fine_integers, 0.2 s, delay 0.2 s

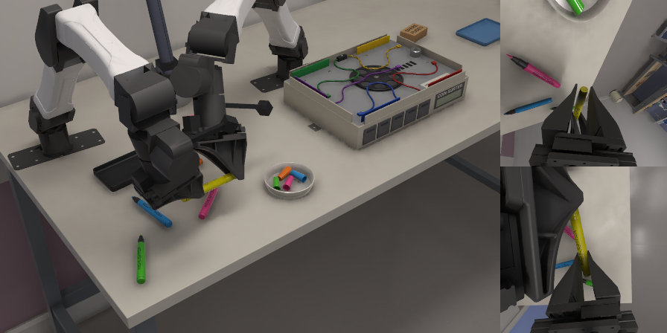R 456 -151 93, -10 23 -97, 99 12 -7, 14. L 443 -65 88, 49 -20 -85, 87 13 47, 22. Camera 1299 -520 822, -70 39 -60, 50 86 -2
45565,-15127,9284,-19301,-21686,-1573,1377,44297,-6496,8756,17664,19156,2637,2246

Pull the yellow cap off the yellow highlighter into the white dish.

45581,-15254,9227,-19348,-21738,-1497,376,44240,-6207,8663,17718,19223,2768,280
